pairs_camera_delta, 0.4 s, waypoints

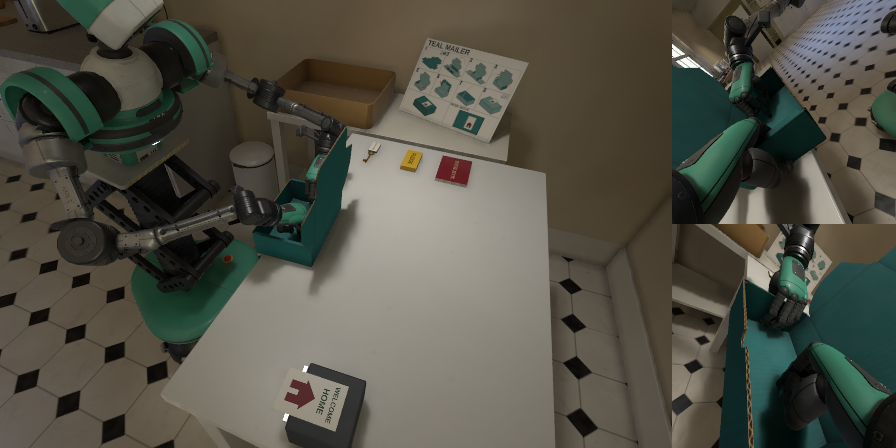R -106 22 1007, 14 65 75, 75 -56 34, 0, tips 21 44 80, 17 51 125, 6 43 74, -10 40 66, -22 39 60. L -67 -80 1113, -5 80 59, 35 -54 76, 3, tips 16 -42 122, 20 -60 125, 4 -61 124, -12 -61 121, -27 -64 108. Base. Camera 1476, 1 -72 -69

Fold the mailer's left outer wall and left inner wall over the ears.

R: position x=-1 y=+2 z=+1 rotation rx=-0.3 ry=-0.9 rz=+0.5 thumb thumb_x=+1 thumb_y=+1 thumb_z=+1 index index_x=+0 index_y=+0 index_z=-1 middle middle_x=+0 middle_y=+0 middle_z=+0 ring ring_x=+0 ring_y=+0 ring_z=+0 little little_x=+0 little_y=+0 little_z=+0 | L: position x=+1 y=+7 z=+6 rotation rx=+2.5 ry=+0.2 rz=-0.8 grip=-3 thumb thumb_x=+4 thumb_y=-31 thumb_z=-18 index index_x=+0 index_y=+19 index_z=-8 middle middle_x=+0 middle_y=+8 middle_z=-3 ring ring_x=+0 ring_y=+4 ring_z=-1 little little_x=+0 little_y=+0 little_z=+0 | base forward=+0 left=+0 turn_left=+0.0
